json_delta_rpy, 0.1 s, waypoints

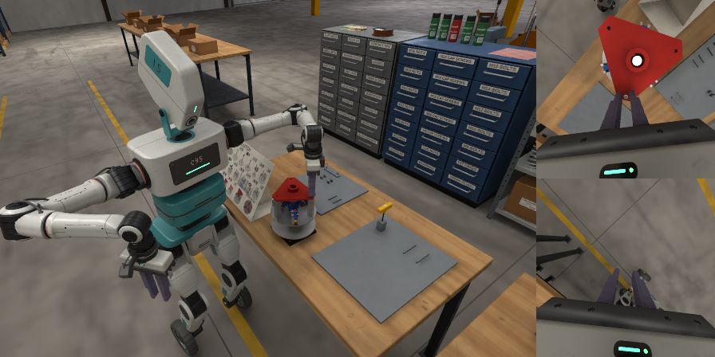R 399 -328 1028, 0 0 -100, -86 -50 0, 30. L 400 345 1024, 0 0 -100, -68 73 0, 19. Base. Camera 1042 -475 1789, -61 56 -56, 70 72 -5

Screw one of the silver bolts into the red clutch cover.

{"right": {"position": {"x": 0.1, "y": 0.0, "z": 0.3}}, "left": {"position": {"x": 0.2, "y": -0.5, "z": 0.5}, "rotation": {"roll": -0.2, "pitch": 0.5, "yaw": 29.0}}, "base": {"forward": -0.3, "left": 0.0, "turn_left": 0.0}}
